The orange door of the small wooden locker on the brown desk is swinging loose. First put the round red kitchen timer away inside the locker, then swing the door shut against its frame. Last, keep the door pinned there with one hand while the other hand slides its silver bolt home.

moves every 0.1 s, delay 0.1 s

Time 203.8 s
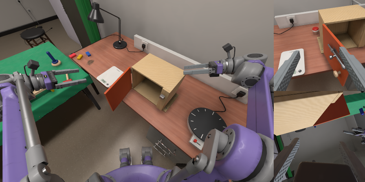C556 R561591349411537525460460418080e553554253 L433593341570539559565498424080e463551233

hold
R500497500 L500497500
R500491500e500491500 L500491500e500492500
R500483501e500482501 L500483501e500482501
R500477502e500476501 L500477502e500477501
R500473502500500500500e499476501 L500473502500500500500e501477501
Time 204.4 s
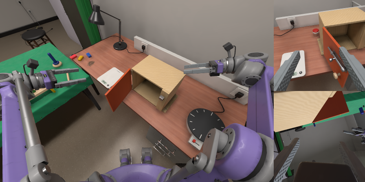C556 R561590350411537525460460417080e553555254 L433592342570539559565498424080e463552234

R500474500e499476501 L500474500e501477501
R500477500e499476501 L500477500e501477501
R500480501e499476502 L500480501e501477502
R500481501e499475502 L500481501e501477502
R500483500e499475502 L500483500e501477503
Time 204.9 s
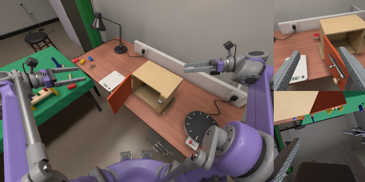C556 R561590350411537525460460417080e552554255 L433591343570539559565498424080e464552235

R500488498e499476503 L500488499e501478504
R500497498e499485502 L500497498e501487502
R500502499
L500502498
hold
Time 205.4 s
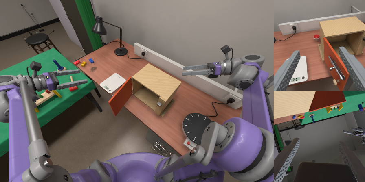C556 R561594350411537525460459418080e552552255 L433596342571539559565498424080e464550235

hold
R500503511506498496500
R500509518513497492500
R500512522518495488500 L500500500
R501514525522493485500
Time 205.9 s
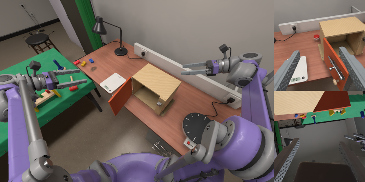C556 R561596354413541527460474412080e552552256 L433595342570539559565498424080e464551235

R501515529524492484500
R501516531524491483500
R501517531523490482500
R500517530522490482500
R501517530522489482500
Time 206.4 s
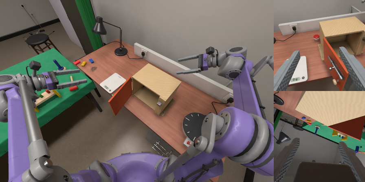C556 R562606372424555534480531407080e555554264 L433595342570539559565498424080e464551236

R501518530521488481500
R501519531520487480500
R500520530519486480500
R500522530518485480500
R501524530517484480500
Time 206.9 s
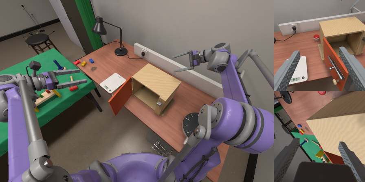C556 R562615388435566538517561423080e557556270 L433595342570539559565498424080e464551236

R501526530516484480500
R500528530515483480500
R500531530514482480500
R500533531513481480500
R499534531511480480500
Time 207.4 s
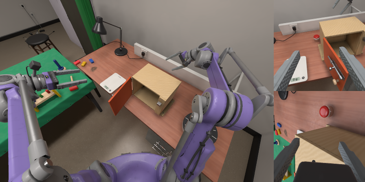C556 R562631404449576540562565456080e559562282 L433595342570539559565498424080e464551236

R498535530510479480500
R497535529509479480500
R496535528508479481500
R492533527506478481500
R488529525504477481500
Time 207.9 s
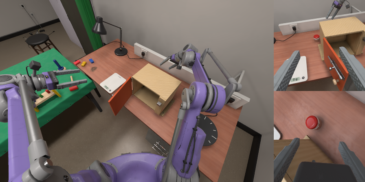C556 R559652422465587535593537503080e558577301 L433595342570539559565498424080e464551236

R483525522502477482500
R479522520501477483500
R475520518499477484500
R472519516497478485500
R470518514496480487500
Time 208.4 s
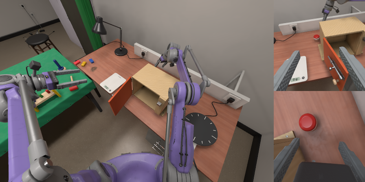C556 R549664432479595524591510541080e553590313 L433595342570539559565498424080e464551236

R472518512496483490500
R478517507497488493500
R484516504498493496500
R492509502
R497503501
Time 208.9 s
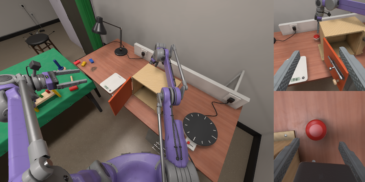C556 R537673436489598514579500562080e545614323 L433595342570539559565498424080e464551236

hold
hold
R497510501
R494520502501500500500
R492526503
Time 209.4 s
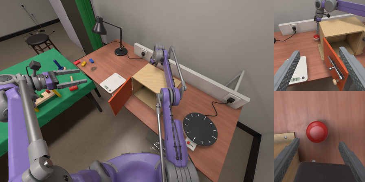C556 R535676437489598515579500561080e545615324 L433595342570539559565498424080e464551236

R493528504501500501500
R494526504
R496521503
R497515502
R498510501
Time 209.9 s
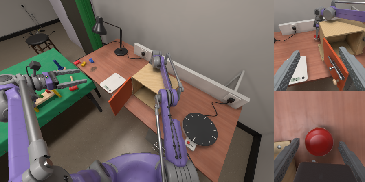C556 R532689439488598516579500561080e543620325 L433595342570539559565498424080e464551236

R499506501
R500502500
hold
R500499500500500500460
R500500500500500500460
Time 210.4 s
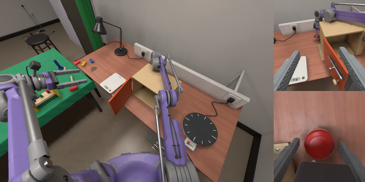C556 R532691439488598516579500561080e543622325 L433595342570539559565498424080e464551236

R500500500500500500460
R500500500500500500460
R500500500500500500490
R500500500500500500490
R500500500500500500490
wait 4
R501490499
R504479497
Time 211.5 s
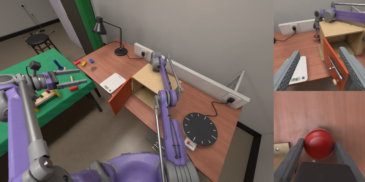C556 R532691439488598516579500561060e543622325 L433595342570539559565498424080e464551236

R510467495500501500500
R517459493500502500500
R524456492500504500500
R528457492500506500500
R529457491500507500500
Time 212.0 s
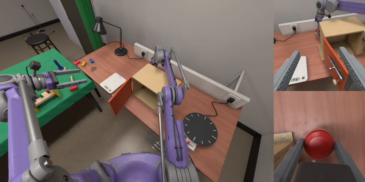C556 R539673436489598516581500559060e546609322 L433595342571539559565498424080e464551236

R527456490500508500500
R521454487500509500500
R514452485500510500500
R505451482500510500500
R497452479500510500500
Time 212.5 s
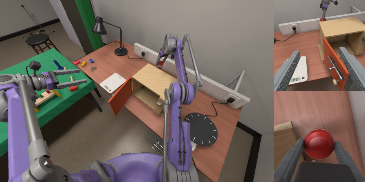C556 R552649430491598518589500545060e551595315 L433595342571539559565498424080e464551236

R490455475500511500500
R486459472500511500500
R481463469500511500500
R478468466500511500500
R474475463500510500500
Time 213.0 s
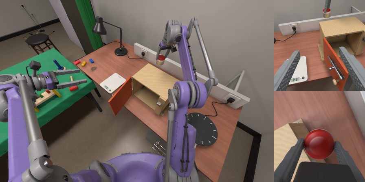C556 R546625415495598519597500525060e547575300 L433595342571539559565498424080e464551236

R472481461500510500500
R470486459499511500500
R469491458499511500500
R468495458500510500500
R468498458500510500500
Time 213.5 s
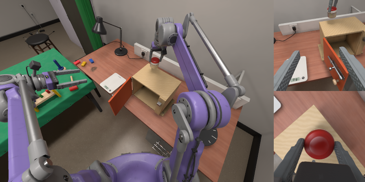C556 R531615394499598520600500505060e542559278 L433595342571539559565498424080e464551236

R468501459499510501500
R469504459499510501500
R470509459500511500500
R470513459500512500500
R472520462499512500500
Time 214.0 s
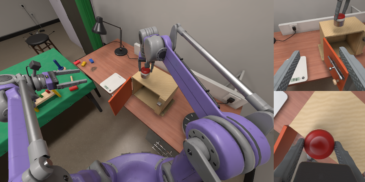C556 R514617371503598520599500485060e542552258 L433595342571539559565498424080e464551236

R476527465499512500500
R481536472500513501500
R487543478500513501500
R493548485499512500500
R498550492499510500500
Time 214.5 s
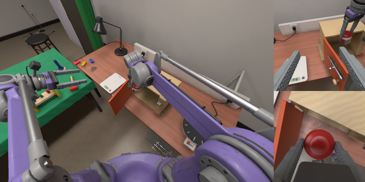C556 R502635353508598519592500462060e544551251 L433595342570539559565498424080e464551236

R502551497500510500500
R504551499500510500500
R505551500500509500500
R505551501500508500500
R505550501500507500500
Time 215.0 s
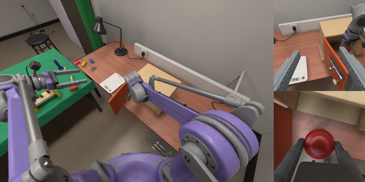C556 R503663351511598517583500445060e538553262 L433595342570539559565498424080e464551236

R504547501499505500500
R503539501499504500500
R502531500
R501522500500501500500
R500514500
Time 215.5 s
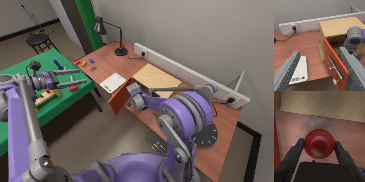C556 R505687351513598515578499437060e531561278 L433595342570539559565498424080e464551236

R500507500
R500502499500500500519
hold
hold
hold
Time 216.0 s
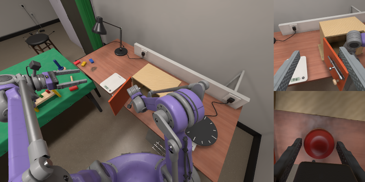C556 R505691351513598515578500437078e529562281 L433595342570539559565498424080e464551236

hold
hold
R501503502505500497500
R501507503510500493500
R501509503512500490500
R502510503513500488500
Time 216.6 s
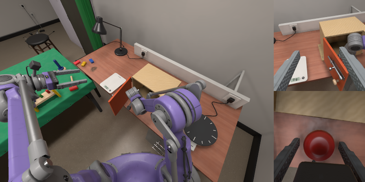C556 R505693352518596522578500437079e527563281 L433595342570539559565498424080e464551236

R503510503514500488500
R502508503514500489500
R501506502511500491500
R501505501508500493500
R501503501505500496500
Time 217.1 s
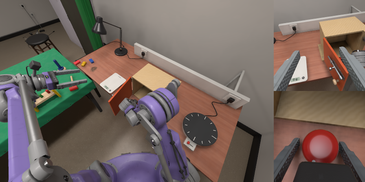C556 R506698354536582544578500437079e517570286 L433595342570539559565498424080e464551236

hold
hold
R500500500499500500460
R500500500500500500460
R500500500500500500460
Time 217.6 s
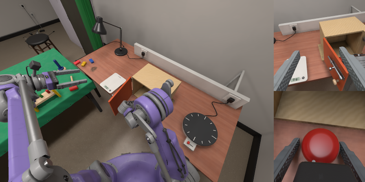C556 R507698354539579548578500437079e514572288 L433595342570539559565498424080e464551236

R500500500500500500460
R500500500500500500460
R500500500500500500490
R500500500500500500490
R500500500500500500490
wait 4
R504489504
R508478510
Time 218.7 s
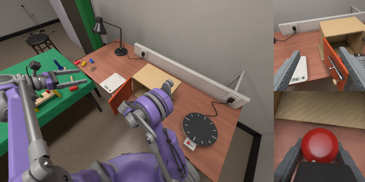C556 R507698354539579548578500437061e514572288 L433595342570539559565498424080e464551236

R516479519
R524486526
R527495532
R527501533
R525507529
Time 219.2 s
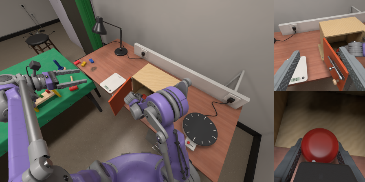C556 R518691367539579548578500437061e523567286 L433595342570539559565498424080e464551236

R521510524
R514510517
R509508510
R504504504
R501501501500500500519
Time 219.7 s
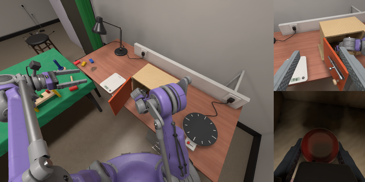C556 R526696377539579548578500437061e526572294 L433595342570539559565498424080e464551236

hold
hold
hold
hold
hold
R492495491 L506508504498502502460
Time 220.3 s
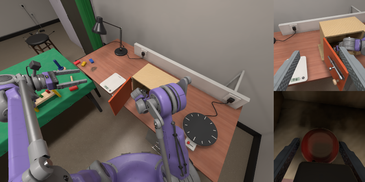C556 R526696377539579548578500437080e526572294 L433595342570539559565498424080e464551236

R484489481 L513517509496505505460
R478482472 L518525514495508507460
R475475467501500501500 L522530516494510509460
R477468466501500503500 L524533518494510511460
R483463468502501504500 L525534519494510511460
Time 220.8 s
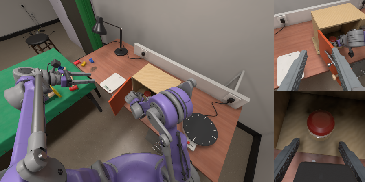C556 R516686364538579549578502437080e525566284 L442607349572552546554499416043e460550239

R491458472502501505500 L525534519494511511464
R497454477503500505500 L524534519495511512500
R501452479503500506500 L524534518495511512500
R503452480503501506466 L524534518496510512500
R504451481503501506500 L523535517497510511500
